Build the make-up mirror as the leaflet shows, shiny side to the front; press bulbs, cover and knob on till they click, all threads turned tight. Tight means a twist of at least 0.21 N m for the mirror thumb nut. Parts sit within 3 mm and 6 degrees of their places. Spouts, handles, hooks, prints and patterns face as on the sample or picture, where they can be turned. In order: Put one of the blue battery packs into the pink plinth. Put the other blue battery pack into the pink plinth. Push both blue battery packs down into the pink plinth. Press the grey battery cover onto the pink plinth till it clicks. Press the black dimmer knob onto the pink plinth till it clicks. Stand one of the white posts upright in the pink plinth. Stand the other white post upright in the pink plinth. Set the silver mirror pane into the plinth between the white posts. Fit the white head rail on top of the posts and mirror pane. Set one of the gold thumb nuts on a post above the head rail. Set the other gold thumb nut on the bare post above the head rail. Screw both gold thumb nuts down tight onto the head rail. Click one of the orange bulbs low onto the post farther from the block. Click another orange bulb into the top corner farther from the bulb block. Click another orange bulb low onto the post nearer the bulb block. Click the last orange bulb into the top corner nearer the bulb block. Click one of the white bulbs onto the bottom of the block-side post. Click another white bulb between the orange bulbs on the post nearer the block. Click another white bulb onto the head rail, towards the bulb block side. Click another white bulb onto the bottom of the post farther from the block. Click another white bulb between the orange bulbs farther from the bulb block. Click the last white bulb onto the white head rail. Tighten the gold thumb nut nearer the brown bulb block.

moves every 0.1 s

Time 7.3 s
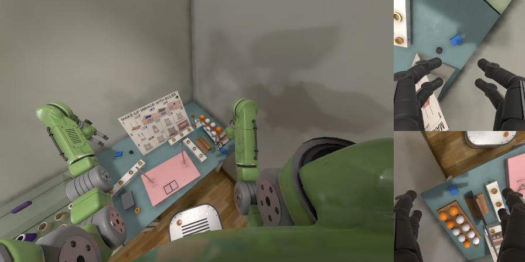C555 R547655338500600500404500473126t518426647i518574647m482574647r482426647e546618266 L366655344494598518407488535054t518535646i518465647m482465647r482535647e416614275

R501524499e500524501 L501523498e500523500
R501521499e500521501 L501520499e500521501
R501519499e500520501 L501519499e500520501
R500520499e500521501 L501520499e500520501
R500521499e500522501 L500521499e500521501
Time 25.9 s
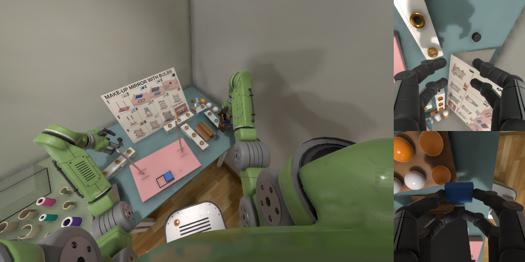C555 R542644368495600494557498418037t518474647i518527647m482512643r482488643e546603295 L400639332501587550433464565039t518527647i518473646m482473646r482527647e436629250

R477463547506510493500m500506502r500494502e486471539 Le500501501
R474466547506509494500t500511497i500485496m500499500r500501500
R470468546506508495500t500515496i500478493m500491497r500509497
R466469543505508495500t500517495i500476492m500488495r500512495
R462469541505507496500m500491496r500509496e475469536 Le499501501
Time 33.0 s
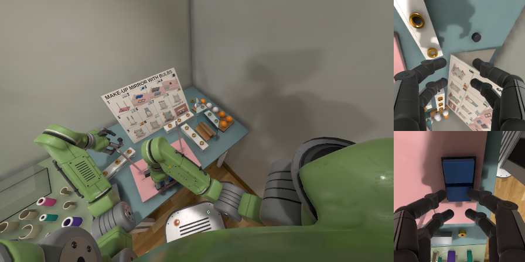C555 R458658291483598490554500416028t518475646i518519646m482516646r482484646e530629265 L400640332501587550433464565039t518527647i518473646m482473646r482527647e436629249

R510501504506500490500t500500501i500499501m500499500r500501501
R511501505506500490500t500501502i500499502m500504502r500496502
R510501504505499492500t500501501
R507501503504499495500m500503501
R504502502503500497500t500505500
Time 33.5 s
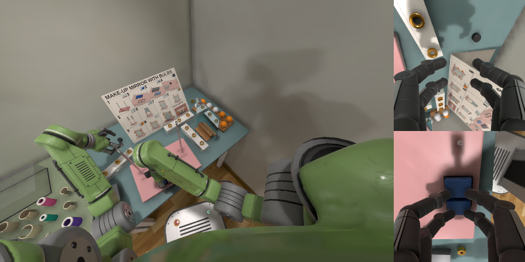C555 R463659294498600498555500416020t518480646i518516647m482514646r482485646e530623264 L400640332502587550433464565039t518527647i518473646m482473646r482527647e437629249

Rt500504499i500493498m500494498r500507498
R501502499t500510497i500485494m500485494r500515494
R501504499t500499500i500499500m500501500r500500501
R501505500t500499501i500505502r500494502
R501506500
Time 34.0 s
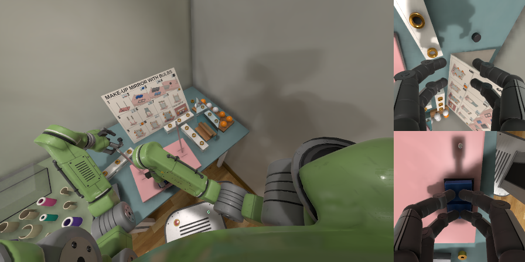C555 R463660294499600501555501416006t518486645i518508644m482510645r482491645e529624264 L400640332501587550433464565039t518527647i518473646m482473646r482527647e436629249

R501509499t500498502i500509503m500507502r500492502
R502511499i500509503m500506502r500494501
R502511499499500499500t500497502i500510503
Ri500510503m500506503r500494502
R503511499t500495503
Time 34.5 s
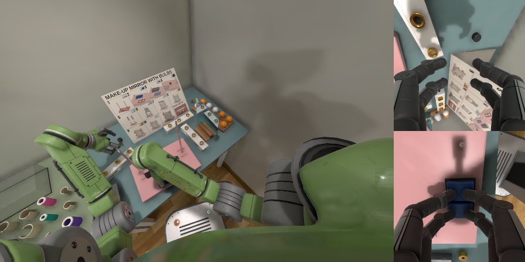C555 R462661295499600501554501416009t519487645i518513645m482514645r482486645e529625265 L400640332501587550433464565039t518527647i518473646m482473646r482527647e436629250

Rt500494503i500510503m500506503
Ri500510504m500507503r500494503
R500500500500500500500t500493503i500510504
Rt500492503i500510504m500507504
hold
Rt500502499m500502501r500502499
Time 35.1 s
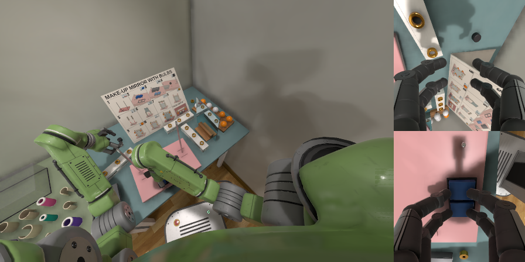C555 R462660295499600501555501416023t519480649i518519648m482519648r482480648e529624264 L400640332502587550433464565039t518527647i518473646m482473646r482527647e436629249

Rt500504498i500504501r500504498
Ri500503501m500501500
R501499499i500503501m500500501
Ri500502501m500499500
Ri500500501
Ri500496499m500497498
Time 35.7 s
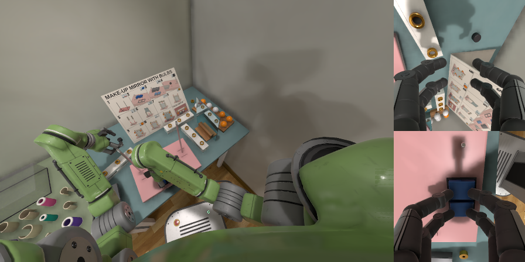C555 R462660295499600501554501416020t519484647i518521649m482518648r482484646e529624264 L400640332502587550433464565039t518527647i518473646m482473646r482527647e437629249

Rt500499500i500496498m500499499r500499500
Rt500498500i500498498m500501499r500498500 L497495497500499500500
R500500500 L491489494501497501500
L482478489502494504500
L473468484503491506500
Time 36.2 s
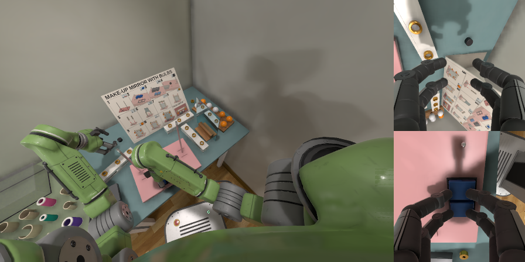C555 R462660295499600501554501416019t519482647i518518647m482518647r482482646e529624264 L394633328495586551431460560039t518527647i518473646m482473646r482527647e435628249

L467460479503490506500
L464456476504489506500
L463455475504488507500
L463455474504487507500
L465455473504488506500
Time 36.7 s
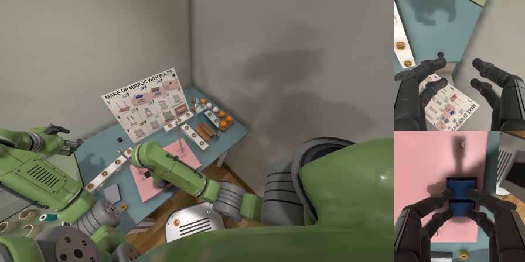C555 R462660295499600501554501416020t519482647i518518647m482518647r482482646e529624264 L374610316474580554425448541039t518527647i518473646m482473646r482527647e428619250

L466454472504488506500
L466454471504488505500
L466454471504488505500
R503503498 L467454470504488505500
R504507497499500499500 L468454469504488505500
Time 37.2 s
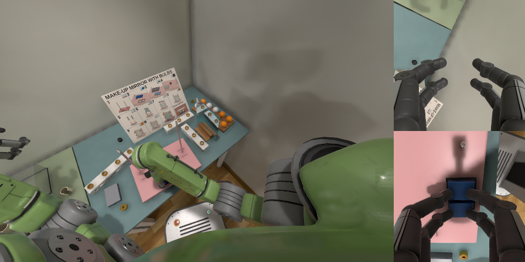C555 R463661295499600501554501416019t519482647i518517646m482517646r482482646e529624264 L354585300456573553423439520039t518527647i518473646m482473646r482527647e417607249

R504504497 L468454469503488505500
R504497498t500499500i500503501m500503501r500499500 L468455469503488505500
R502487498501498501500t500493500i500510501m500510501r500493501 L469454469504489506500
R500476497503495502500t500488500i500514500m500514500r500487500 L470454468505489506500
R493476489507487505500t500484500i500517500m500517500r500483500 L470453467505489505500
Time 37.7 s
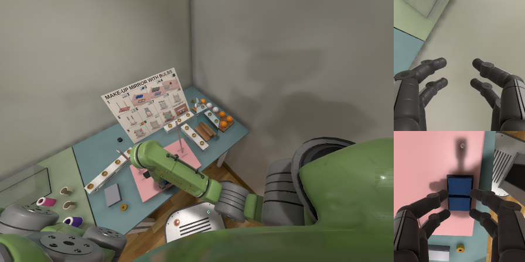C555 R463654293497600503559504419037t519474647i518526647m482527647r482474647e530621264 L336561283440565547426432499039t518527647i518473646m482473646r482527647e404592245

R484482479511477509500t500482500i500518500m500518500r500482500 L470453467505490505500
R471490471512469509500t500486500i500514500m500514500r500486500 L470454467505491506500
R460498465511465506500 L470454467505491506500
R451501466509463503500 L470454468505491506500
R447502471506463499500 L471454468506492506500
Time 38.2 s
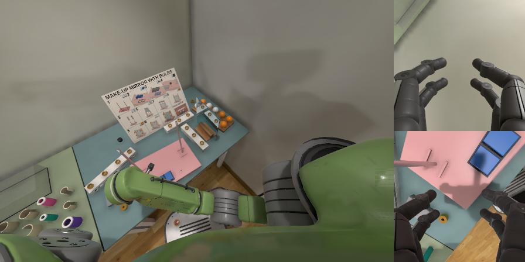C555 R442651278481597515593523470069t519457647i518542647m482543647r482458647e525624260 L318536266428555541434427482039t518527647i518473646m482473646r482527647e390575239

R443501479503463495500 L473455469506493506500
R441500487500462492500 L475458471506494505500
R443499497497463491500 L481467477505496504500
R448501505496466491500 L488478485503497504500
R455505510496471491500 L495487492
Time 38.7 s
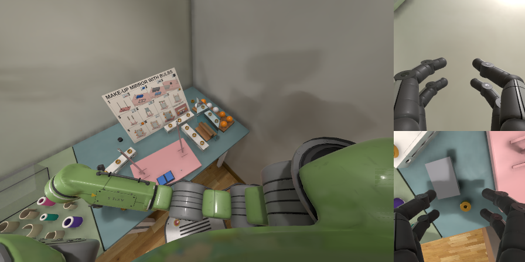C555 R413653275492600503594507534069t519457647i518543647m482543647r482457647e496611263 L307518254421547539441425471039t518527647i518473646m482473646r482527647e382562230

R463511511497477493500 L500494497
R475514509498485495500
R489513505500494497500
R497509502
R500505501500500500500
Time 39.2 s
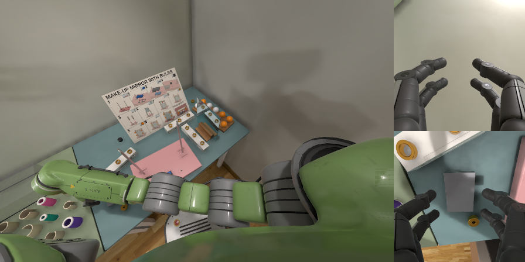C555 R403659277500600500586500551069t519457647i518543647m482543647r482457647e480601266 L307518254421547539441425470039t518527647i518473646m482473646r482527647e382561230

hold
R501500501
hold
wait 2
R502499499
hold
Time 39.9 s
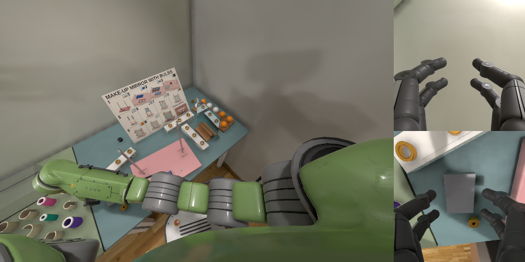C555 R403660277500600500586500551069t519457647i518543647m482543647r482457647e480601267 L307518254421547539441425470039t518527647i518473646m482473646r482527647e382561230

R502499499 L503498499
L504498499
hold
hold
R502503500
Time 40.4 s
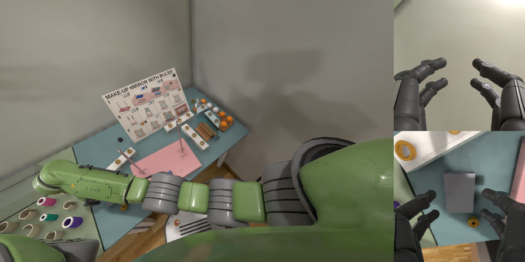C555 R403660277500600500586500551069t519457647i518543647m482543647r482457647e480601267 L308517254420547539441425470039t518527647i518473646m482473646r482527647e382561230

R503509501
R503516501500501500500
R502519500
R501516500
R501511500t500503500i500497500m500497500r500503500
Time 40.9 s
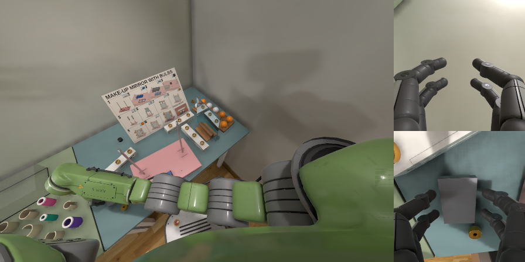C555 R403668278500600500587500550069t519457647i518543647m482543647r482457647e480605267 L308517254421547539441425470039t518527647i518473646m482473646r482527647e382561229

R502506500t500508500i500492500m500492500r500508500
Rt500512500i500488500m500488500r500512500e501494499
R502500499t500505499i500492499m500492499r500508499
R501500499t500523494i500468491m500468491r500532491
Rt500540483i500445472m500446472r500554472
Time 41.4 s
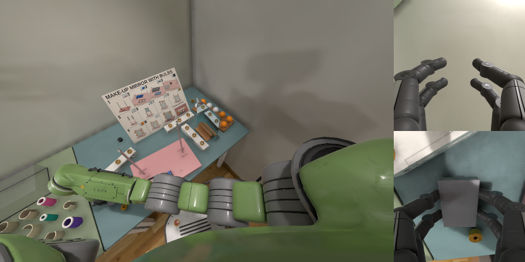C555 R403669278500600500587500550051t519466646i518534646m482534646r482466646e480605267 L308517254421547539441425470039t518527647i518473646m482473646r482527647e382561229

Rt500550473i500436456m500437456r500564456
Rt500548474i500437457m500438458r500563457
Rt500546476i500439460m500439461r500560461
Rt500543478i500440463m500441463r500558464
Rt500542480i500441465m500441465r500557466
Rt500541480i500442466m500442466r500556467 L502500498
R502495499 L502506497501499498500
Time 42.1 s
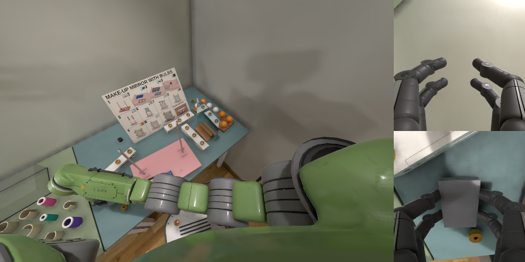C555 R403669278500600500587500550050t519468645i518534646m482533646r482468646e480605267 L308518254421547539441425470039t518527647i518473646m482473646r482527647e382561229

R502490499t500541481m500443467r500556468 L502514495502499496500
R503481499501505499500e498489499 L502525492504499494500
R505473499503512498500 L502537489505499491500
R514466498505525496500 L502548486505498488500
R525464496508537494500 L503554485506497486500
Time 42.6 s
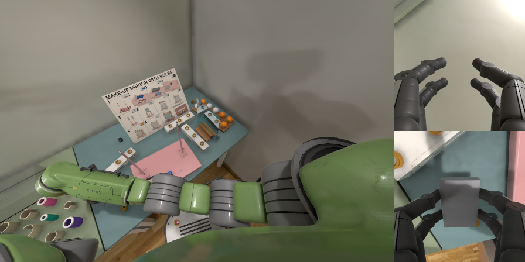C555 R406659278503600503595496532050t519468645i518534646m482533646r482468646e481601266 L308535249426554540433436464039t518527647i518473646m482473646r482527647e383572226

R538467494510540496500 L504555485506497485500
R549474494511537499500 L503557484506497484500
R556481495510531502500 L503557484505496484500
R559487498509526505500 L503557485505496485500
R561494505506522507500t499540482i500443467r500555469 L503556485505496485500
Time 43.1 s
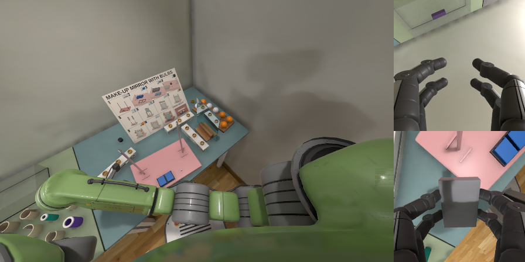C555 R431646276506598517595499470050t519468645i518534646m482533646r482468646e502605261 L309567242441569542421461453039t518527647i518473646m482473646r482527647e388588221

R560500513503520507500 L502557484504496484500
R556507524498523507500 L502557484504496484500
R550514532494527506500 L502558485504495485500
R538520532491529504500 L501558486503495485500
R526522526490527502500 L501557486503495485500
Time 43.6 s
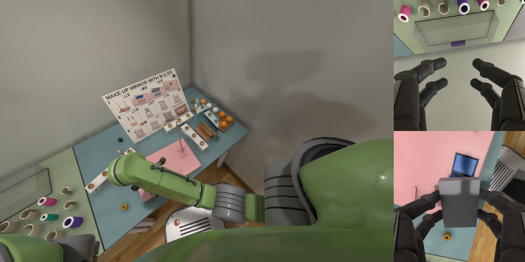C555 R457651288499599510572508431050t518468646i518534646m482534646r482468646e527616263 L310598233459580544418488444039t518527647i518473646m482473646r482527647e391600218

R514518517491521500500 L501551487502495486500
R506512508494514499500 L502543488502496489500
R503506502 L502530491501497492500
R502502500500502500500 L502518494500498495500
L502507497500499498500
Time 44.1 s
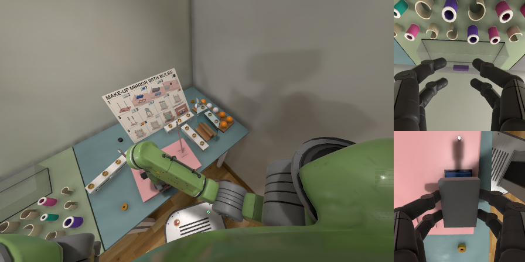C555 R461657293500600500554500416050t518468646i518534646m482534646r482468646e528620265 L311618228471585545421505439039t518527647i518473646m482473646r482527647e393606216

hold
L501499500
hold
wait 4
R501500500 L501499501
hold
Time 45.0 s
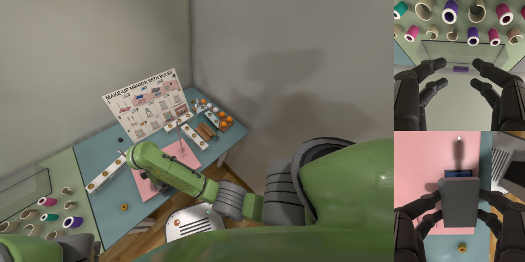C555 R461657293500600501554501416050t518468646i518534646m482534646r482468646e528620265 L311620228472585544421506438039t518527647i518473646m482473646r482527647e393606216

hold
hold
R503502502
R505505504
R507508504499500500500
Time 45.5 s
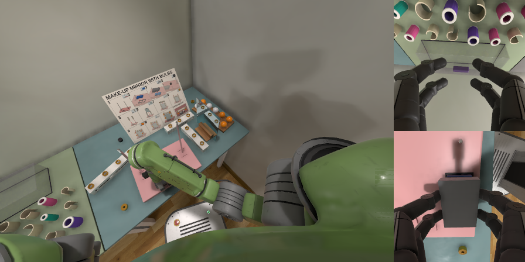C555 R462658294500600501554501416050t518468646i518534646m482534646r482468646e529621265 L311620228472585544421506438039t518527647i518473646m482473646r482527647e393606216

R507510504
R504510503
R501509501
R501507499
R501505499
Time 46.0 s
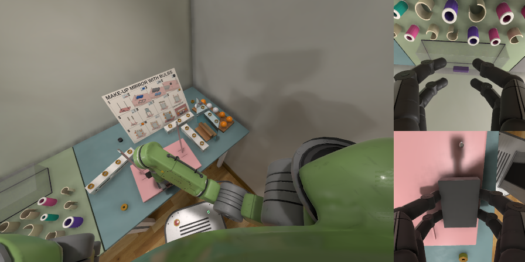C555 R463663295500600500554500416050t518468646i518534646m482534646r482468646e530624265 L311620228472585544421506438039t518527647i518473646m482473646r482527647e393607216

hold
hold
hold
R500503501t501541481i499443466r499556468
R500503502
R499503500
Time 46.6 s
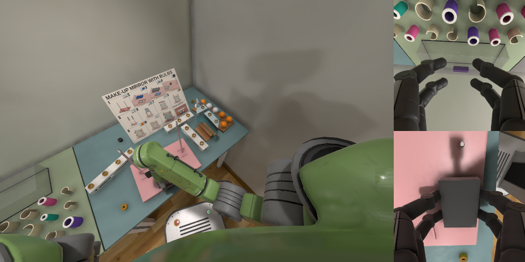C555 R463663295500600499554499416050t519468645i518534646m482534646r482468646e529624265 L311620228471585544421506438039t518527647i518473646m482473646r482527647e392607216

R499503498e501498498 Le499501500
R501503497e503497497
R502503496
R503503496
R505503497
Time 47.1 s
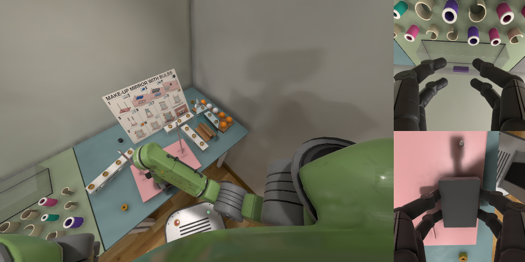C555 R463664294500600500554500416050t519468645i518534646m482533646r482467646e530624264 L311621228472585544421506438039t518527647i518473646m482473646r482527647e392608216

R505503500
R504502502
R502501503
R501500503
R501500501
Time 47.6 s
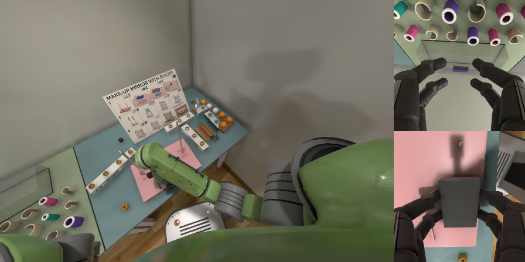C555 R463664295500600499554499416050t519468645i518534646m482534646r482468646e531624265 L311621228472585544421506438039t518527647i518473646m482473646r482527647e393608217

R501500500
R501500500
hold
R501500500
hold
R501501500
R501504500
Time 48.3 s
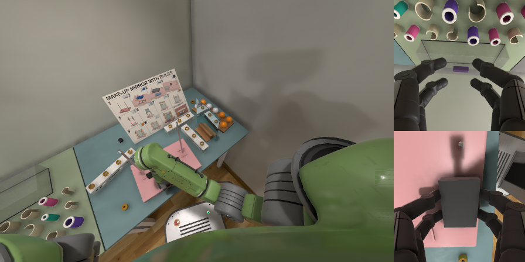C555 R463664295500600500554500416050t519468645i518534646m482533646r482468646e530624265 L311621228471585544421506438039t518527647i518473646m482473646r482527647e393608216

R501507501
R501511501
R501514501t499540482i500443467r500555469
hold
Rt499540481i500443468m500444468
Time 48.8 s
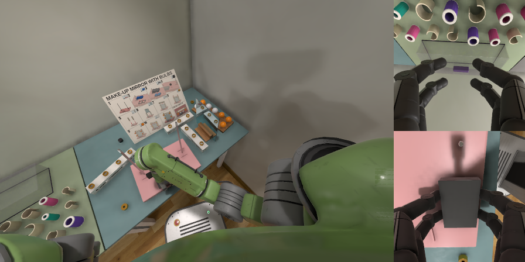C555 R462665296500600500554500416050t518468645i518534645m482534646r482468645e529625265 L310621229471585545421506439039t518527647i518473646m482473646r482527647e392608217

R501513501
hold
Rm500443468r500555468
R501510501
R501507501t500532487i500452479m500453479r500545479
R501504500t500512497i500482496m500482496r500517496
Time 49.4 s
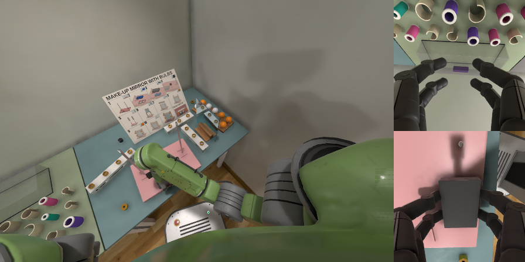C555 R462665295500600500554500416050t518468645i518534646m482534646r482468645e529625265 L310621228471585545421506438039t518527647i518473646m482473646r482527647e392608217

R501502500t500499500i500500501m500500501r500500501
R501502500t500499500i500501500m500501500r500499500
Rt500498500i500501500m500501500r500499500
Rt500498500m500501500r500498500
Rt500494500i500504500m500504500r500494500
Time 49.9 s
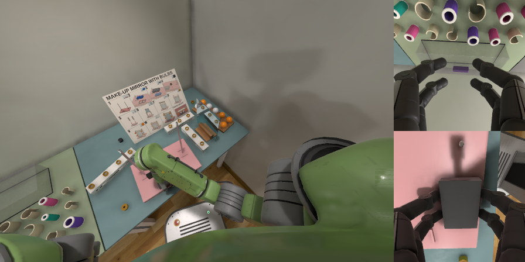C555 R463665295500600500554500416056t518465645i518538646m482538646r482465646e530625265 L311621228472585544421506438039t518527647i518473646m482473646r482527647e393607216

Rt500492501i500507501m500507501r500490501
R501499500m500506500r500492500 L502499501
R501495500i500503500m500503500r500496500 L505500506
R501491500t500504501i500496500m500497500r500504500 L510501514500502501500
R501484500501500500500m500495500 L518502527500503502500
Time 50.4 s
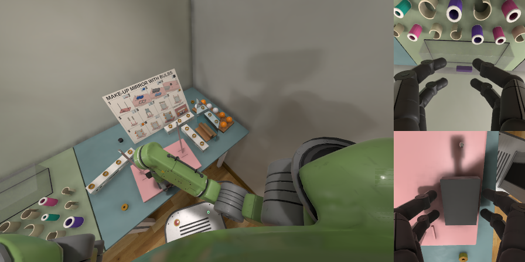C555 R463663295500600500554500416066t518460647i518542647m482542646r482459646e530624265 L314621233471585545420505440039t518527647i518473646m482473646r482527647e394609218

R501477501503501500500t500505500i500495500m500495500r500505500 L526503538500505502500
R499470508511505500500t500503500i500495500m500495500r500504500 L531505547500506503500
R496468518519510499500t500510498i500486498m500487498r500514498e493482497 L534506552499508503500e513514513
R491468532522514501500t500501500i500498500m500498500r500502500 L535508554499509502500e523518523
R486469544522517503500 L535509555498510503500e525515523
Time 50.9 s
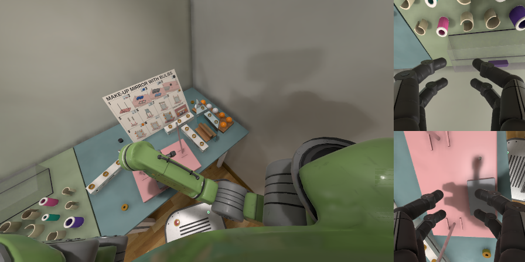C555 R461649304502597523543520412047t518468646i518531646m482532646r482469645e527617264 L328624256473584547414500449039t518527647i518473646m482473646r482527647e405620229

R484470551518518505500i500505501m500504501r500495501e475493512 L535511555497511502500e523513522
R485469553513517507500i500502500e474490517 L534510554496511501500e519510521
R487467554508515508500 L534512553495512501500e518508520
R489466554505514509500 L535513553495514501500e517505519
R492467555502515511500 L535513553495515500500
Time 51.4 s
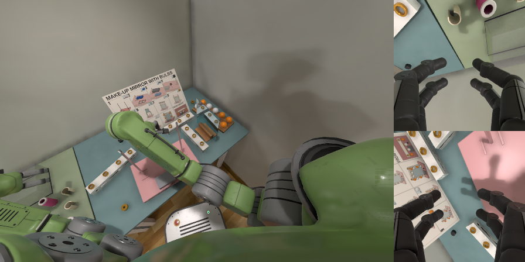C555 R453631332502591542511542410055t518464647i518536646m482536646r482465646e513610274 L347631286480587544405493469039t518527647i518473646m482473646r482527647e417624240

R499469555498518512500 L534514552494515500500
R512477556492522514500 L533514553493516500500
R526489553488525516500 L533515553493517499500
R540508541486527516500 L533515554493517499500
R549522527485526514500 L532515554494518499500
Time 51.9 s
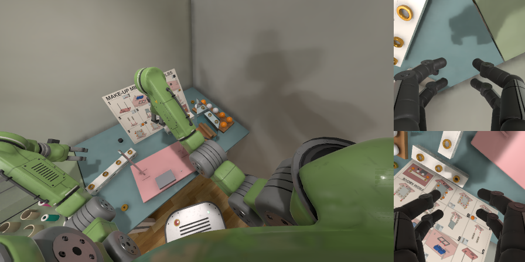C555 R464626360493596526459521411055t518464647i518536646m482536646r482465646e511604293 L367641317494593535400492503039t518527647i518473646m482473646r482527647e421624252

R548529513486521510500e530513510 L531515553494518498500e499498516
R541527505489516507500e526512502 L530516553494518498500e497492533
R530521501493511504500 L527519554495518498500
R519514500495507503500 L525522552496518497500
R509507499 L521525546498515498500
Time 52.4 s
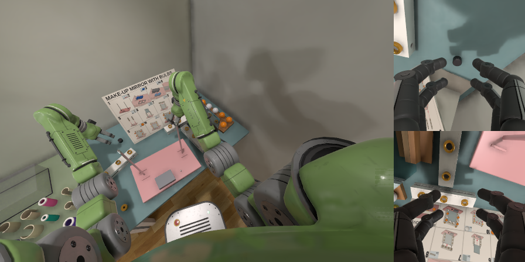C555 R480637362487598512438501422055t518464647i518536646m482536646r482464646e523610295 L381652345508597524407499536039t518527647i518473646m482473646r482527647e419619270

L517528536499512499500
R501499499 L511524522500507499500
L505516510501504499500
L502508503
L500503500
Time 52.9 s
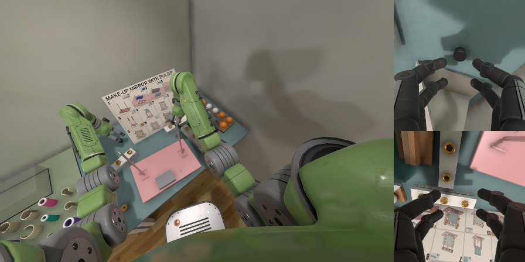C555 R480637362487598512438502422055t518464647i518536646m482536646r482465646e523611295 L386661354512597523411501546039t518527647i518473646m482473646r482527647e419618277

L500500499
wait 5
L500499499
hold
hold
hold
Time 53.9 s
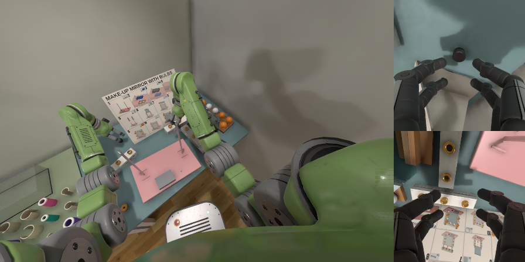C555 R480637362487598512438502422055t518464647i518536646m482536646r482465646e523611295 L385662354512597523411500546039t518527647i518473646m482473646r482527647e419619277

L502503500e500507503
L503508502e501508503
L504514504e502505502
L503515505
L503515503
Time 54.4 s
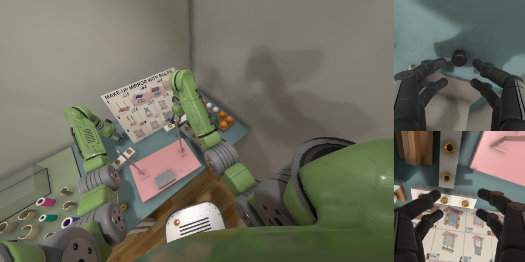C555 R480635362487598512438502422055t518464647i518536646m482536646r482465646e523609295 L386666356512597523411501546039t518527647i518473646m482473646r482527647e420619278

L502510502t500496499i500502500m500502500r500497500
L502505500t500490499i500508500m500508500r500491500
Lt500487500i500512500m500512500r500488500
Lt500489500i500512500m500512500r500488500
L501499500t500498500i500503500m500505500r500494500
